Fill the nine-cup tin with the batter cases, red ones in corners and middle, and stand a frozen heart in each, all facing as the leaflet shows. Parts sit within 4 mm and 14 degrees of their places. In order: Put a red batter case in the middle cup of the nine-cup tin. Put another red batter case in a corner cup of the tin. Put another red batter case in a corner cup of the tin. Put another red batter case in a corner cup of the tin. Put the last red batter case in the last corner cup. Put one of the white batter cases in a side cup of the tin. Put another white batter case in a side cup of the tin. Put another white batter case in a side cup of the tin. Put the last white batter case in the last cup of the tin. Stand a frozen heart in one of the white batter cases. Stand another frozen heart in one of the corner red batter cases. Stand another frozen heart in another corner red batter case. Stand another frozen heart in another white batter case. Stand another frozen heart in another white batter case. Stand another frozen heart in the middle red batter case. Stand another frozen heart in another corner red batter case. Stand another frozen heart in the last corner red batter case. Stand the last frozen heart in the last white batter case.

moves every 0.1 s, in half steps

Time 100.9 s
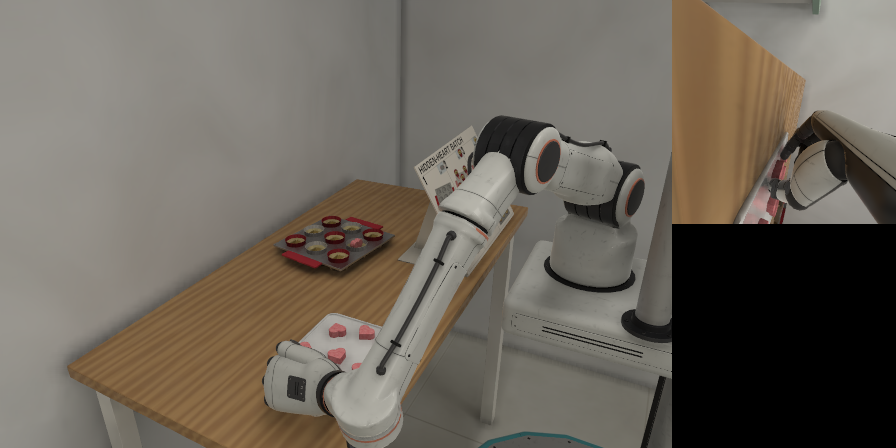C524 R485664445514551585401500516021t522538677i521598678m509562605r486557594l470555584e567558440

Rt500505500i500496500
R501498501t500505500i500495500
Rt500505500i500495500
Rt500501499i500498499
R501496501t500503499i500496499m500500497r500501497l500500498
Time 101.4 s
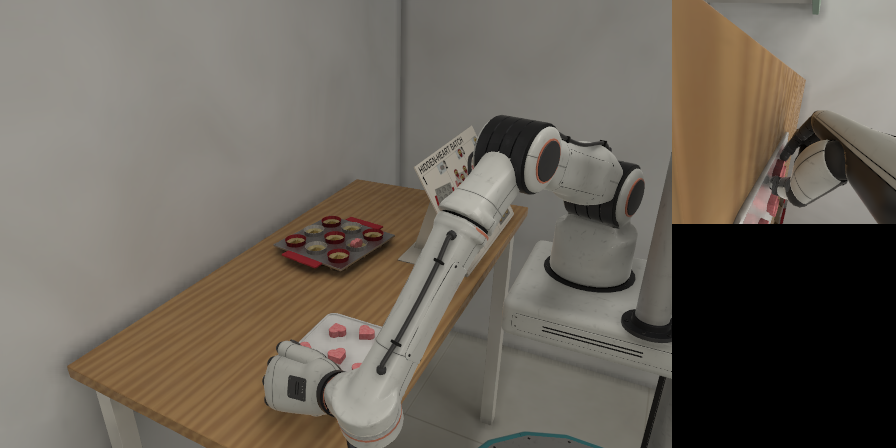C524 R485664445514551585401500516016t521541677i522595678m509562605r486557594l470555584e567558440

R501484501m500500496r500500496l500500497
R502470507500502497500t500505499m500500495r500500496l501500496
R499462537498510485500m500500496r500501496l501501497
R493464570496518472500m500500496l500501497
R491470590491522462500
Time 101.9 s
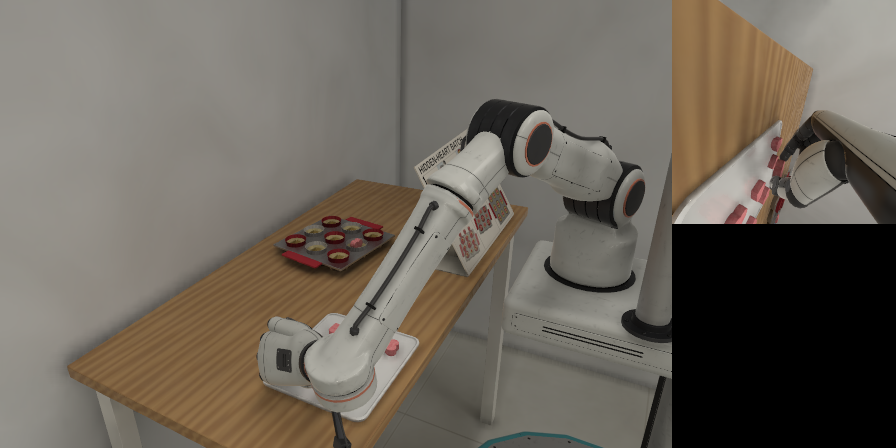C524 R484656455529549582404515525015t521542677i521595678m509562598r486558588l470557579e565553445

R494476598488524457500i500496499r500501498
R495478602484522455500
R500482603481520455500
R501482602477518457500
R504484599472514460500
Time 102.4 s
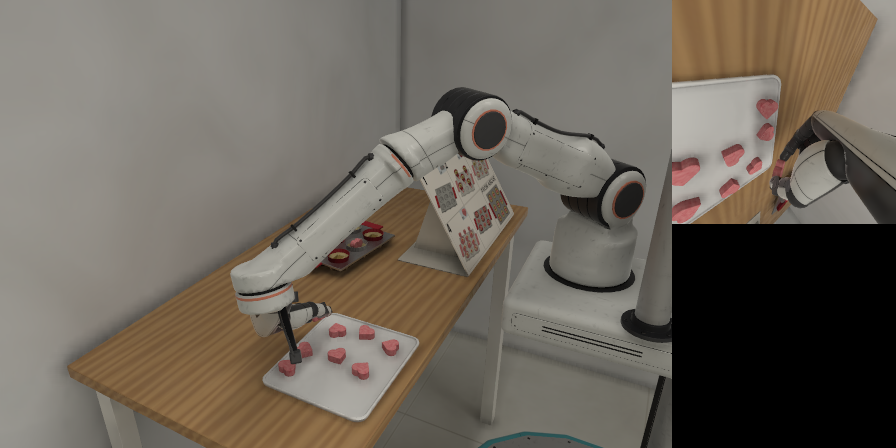C524 R485651482563542565426558534015t521542677i521594678m509562597r486559586l469556578e555552463

R504482602467512462500
R505482600466510466500
R508482600462508470500
R509480602458506475500
R511480603455504478500
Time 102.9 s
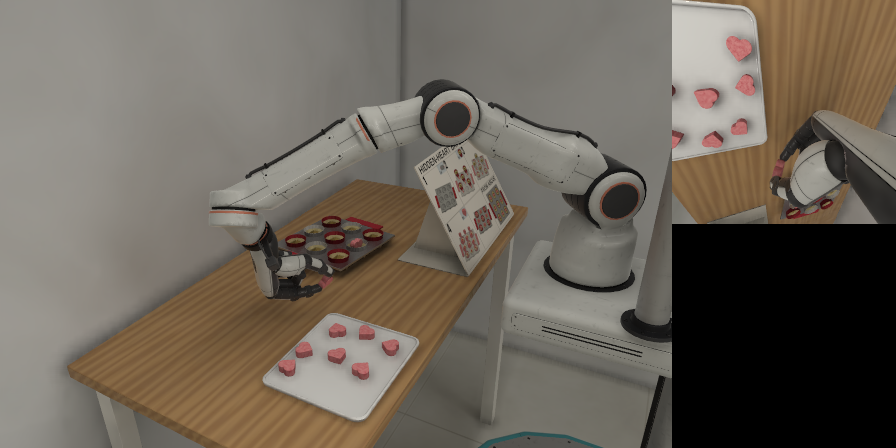C524 R488646509580541545450586511015t521542677i521594678m509562597r486559586l469556578e548553486

R512482601454502482500
R517482603451500488500
R520482605450500492500
R524484604452500496500
R525488605452498502500
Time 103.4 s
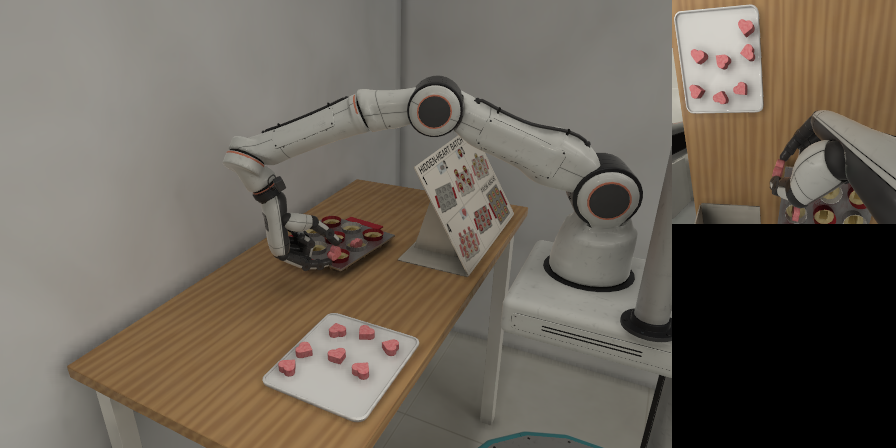C524 R492643533583548527458587474015t521542677i521594678m509562597r486559586l469556578e548555510

R529488604452496507500
R534488605454496512500
R539492602455498516500
R543494600455498519500
R548496602456496524500
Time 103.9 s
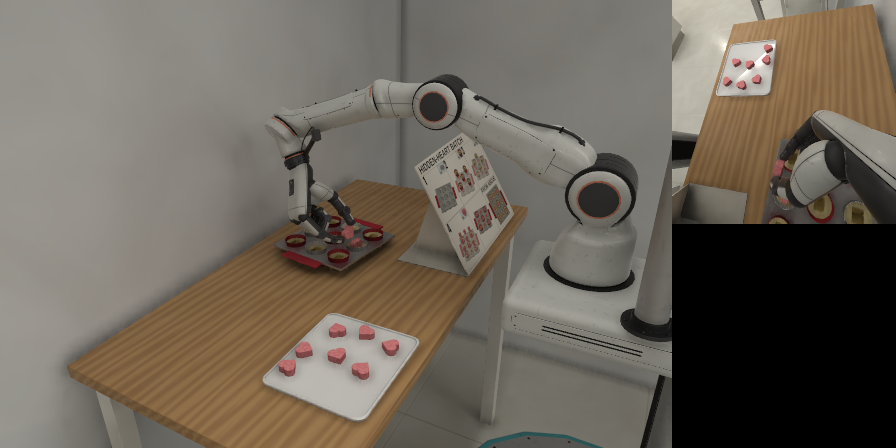C524 R501642562573568502449557435015t521542677i521594678m509562597r486559586l469556578e555559533

R549498597459498527500
R554502594460500531500
R558504587463500534500
R559506577467502532500
R556510566471502531500
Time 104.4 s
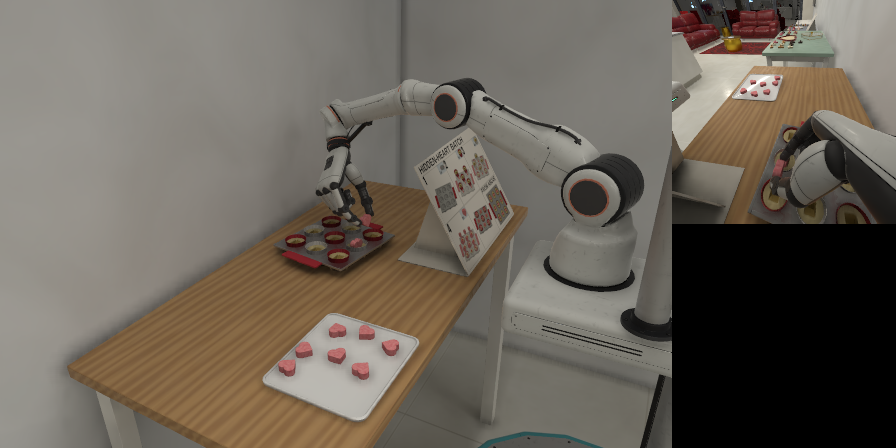C524 R514644585548584475438512422015t521542677i521594678m509562597r486559586l469556578e568565554

R543512545480502522500
R525514523488502513500
R510516507
R506518500499500499500
R503516497
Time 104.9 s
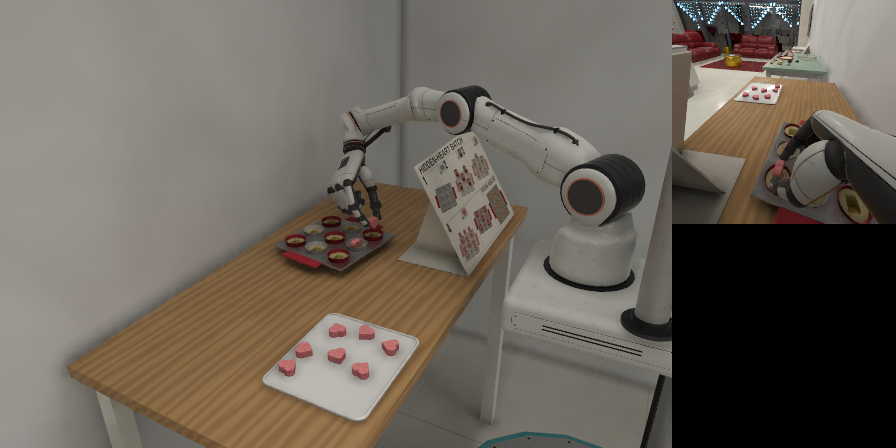C524 R519648590540586467437500423015t521542677i521594678m509562597r486559586l469556578e573570561

R501514499
R500508497
R500504497
hold
hold
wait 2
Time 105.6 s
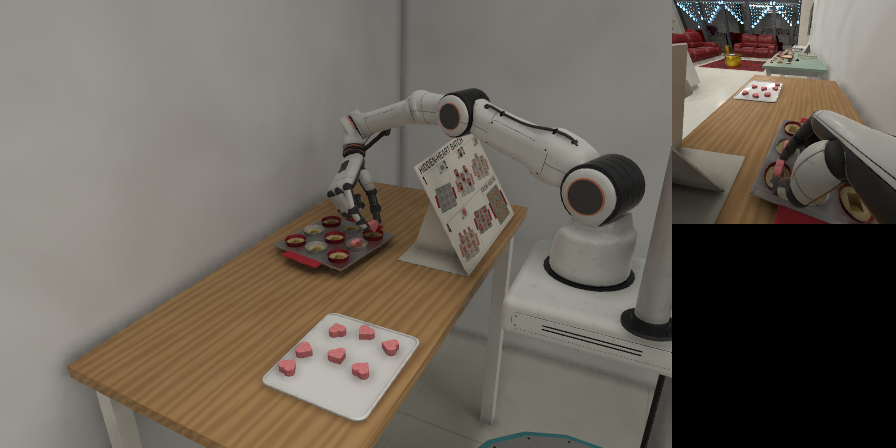C524 R518650590540585467437500422015t521542677i521594678m509562597r486559586l469556578e572572561

R503498497
R503498494
hold
hold
hold
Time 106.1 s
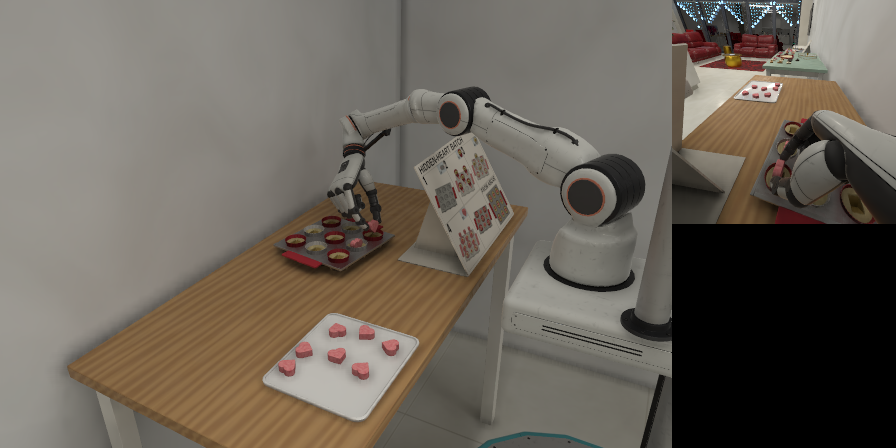C524 R518650590540586467437500422015t521542677i521594678m509562597r486559586l469556578e572571561

R501506499
R503514497
R503516497
R501512499
R501506499
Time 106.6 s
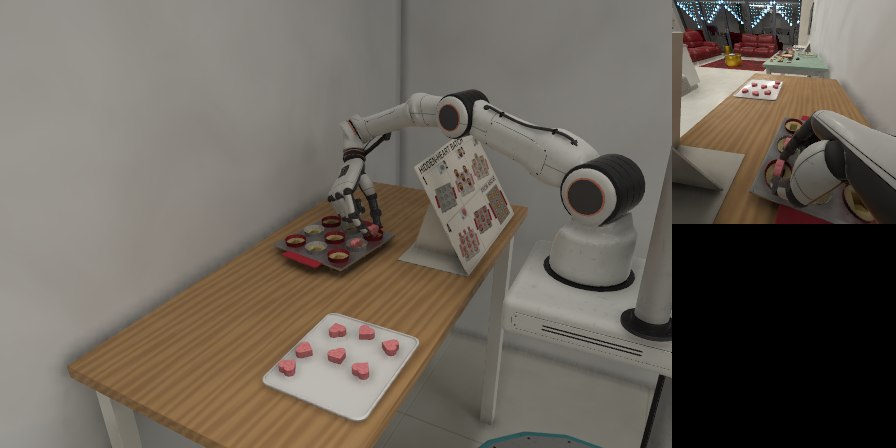C524 R519654589540585467437500422015t521542677i521594678m509562597r486559586l469556578e572572561

hold
hold
Rt500503499i501497499
R501500499t500501500i500499500
Rt500499500i500501500
R501500499t500499500i500501500
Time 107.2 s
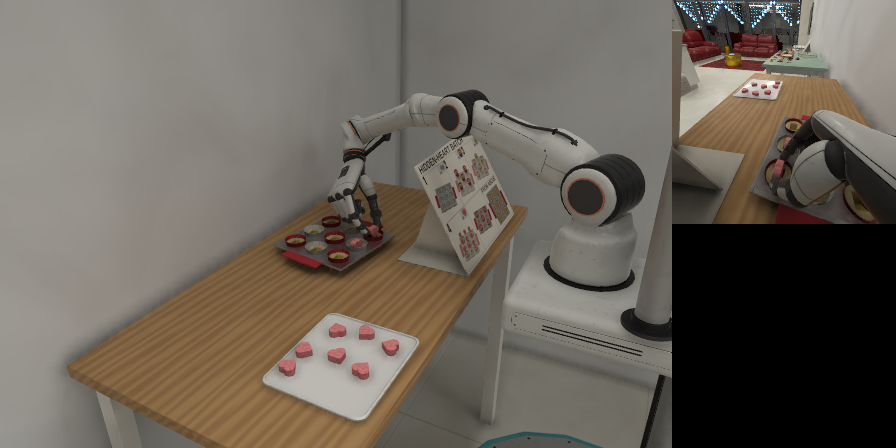C524 R519654589540585467437500422017t521541677i522595678m509562597r486559586l469556578e572573561

Rt500498500i500502500
R501496499t500498500i499503500
R500482497t500493500i499507500m500500501r500500501l500500501
R497468492503500497500t501488500i500511500m500500503r500500503l500500502
R476460467509502484500i500508500l501499504
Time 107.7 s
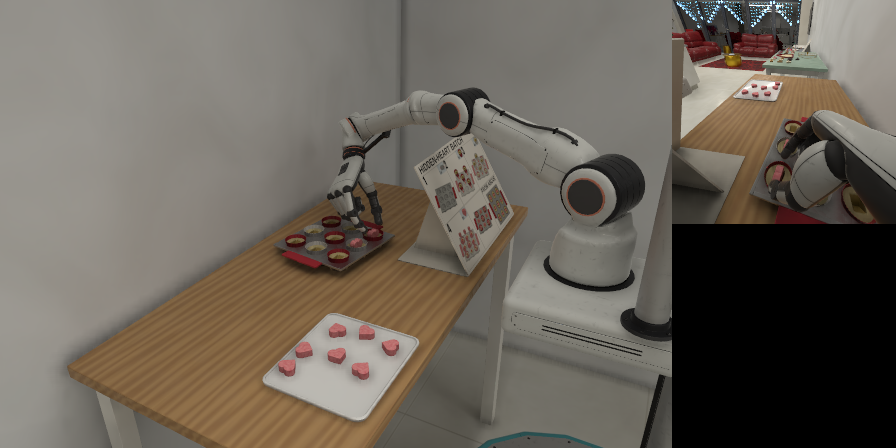C524 R518651589541585468437501423028t521533677i521603678m509562599r486558588l469556579e572570561

R453462442516502471500t500494500m500500503r500500503
R438472420524504462500m500500505r500500503l501500502
R434480409530506459500r500500503l500500503
R438486405534508463500i500499500r500499502
R441490405537510466500m500500501r500499502
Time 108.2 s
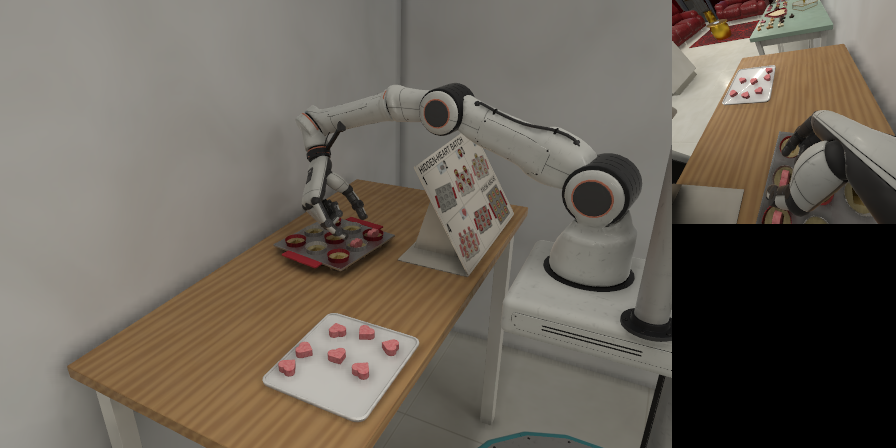C524 R504644569567573483440540431036t521527677i521607678m509562605r486558592l469555584e559565545

R445492403540512469500
R448498403541512473500
R451498403542514479500
R454500400545514481500
R458502401546514488500
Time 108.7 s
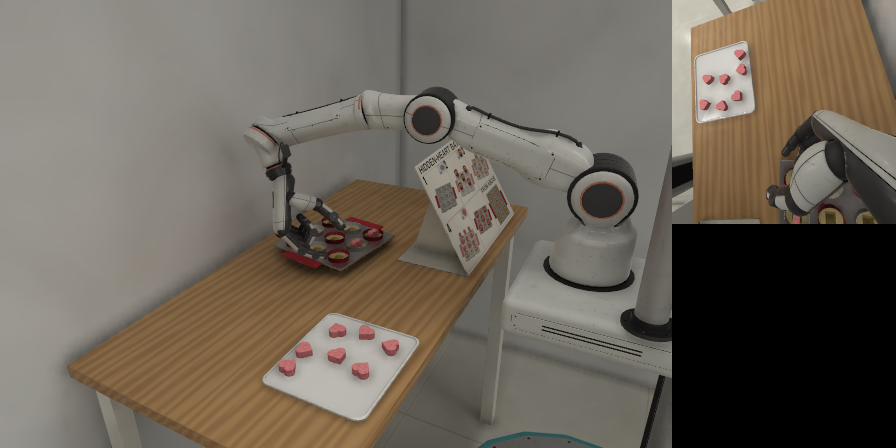C524 R490642543583556499448577463036t521527677i521606678m509562605r486557594l469556585e548564524

R461504398548516493500
R464504398549516497500
R468506399548514501500
R471508399548514507500
R474508399548516510500
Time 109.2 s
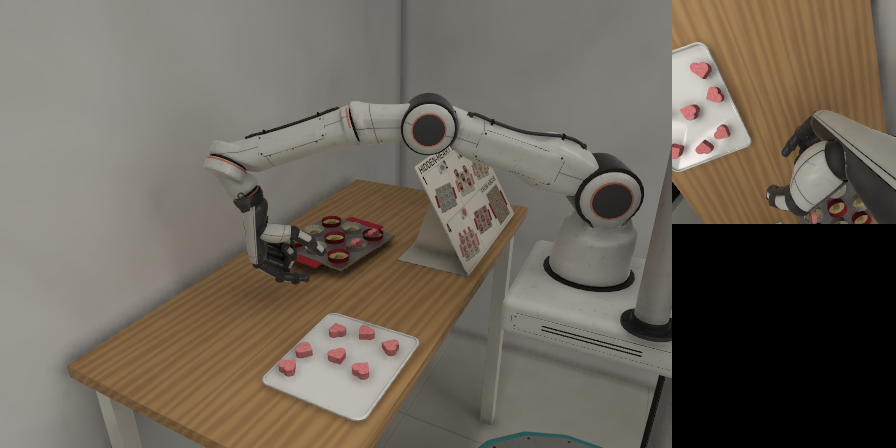C524 R480644516585551511448585510036t521527677i521606678m509562605r486557594l469556585e544562501

R476510399549514515500
R479510399547512519500
R482510396546512524500
R485512399545512528500
R489512400542508531500
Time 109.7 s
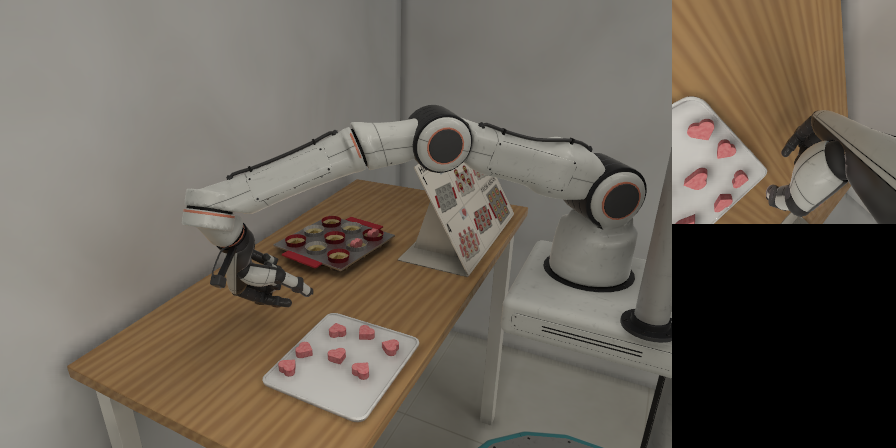C524 R473648488577559524438559551036t521527677i521606678m509562605r486557594l469556585e545563479

R493510398539506534500
R498510397537506540500
R501510402534504540500
R505510415528502537500
R509510429522500532500
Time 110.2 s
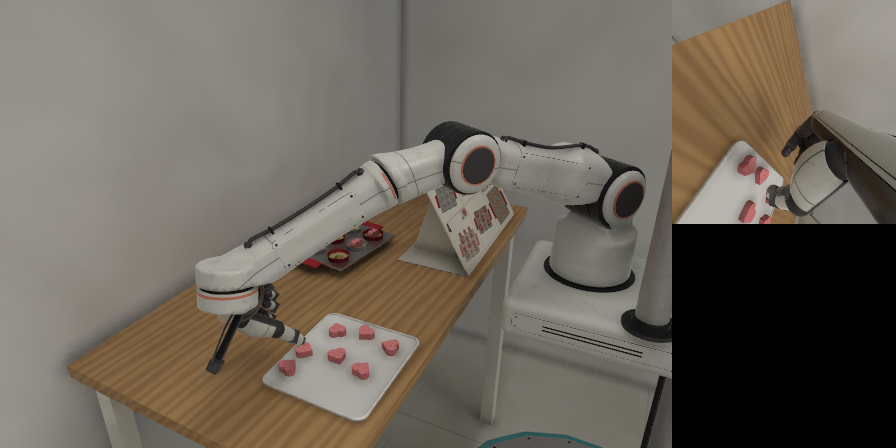C524 R471652462555572543428514568036t521527677i521606678m509562605r486557594l469556585e551565458

R508506453514498521500
R507504471508500512500
R505502488503500506500
R504500498501500501500
hold
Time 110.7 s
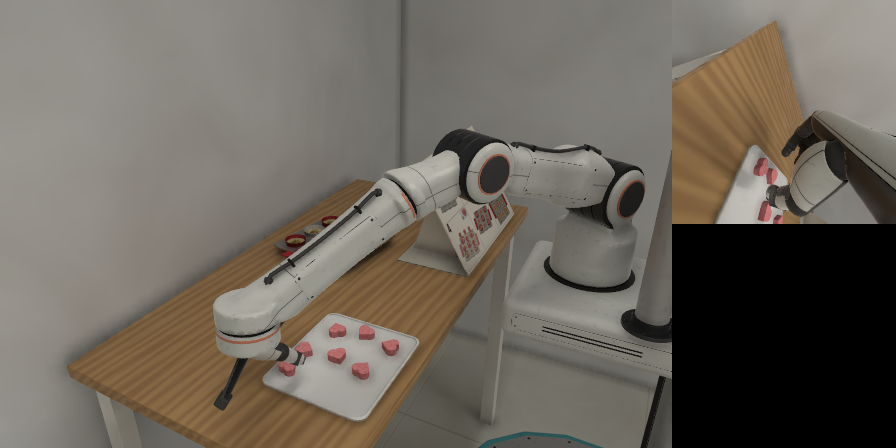C524 R471653455545574549427500568036t521527677i521606678m509562605r486557594l469556585e554566452

hold
hold
R503498500
R503500500t500504500i500497500
R501514501t500506500i500495500
R503530503t500506500i500495500
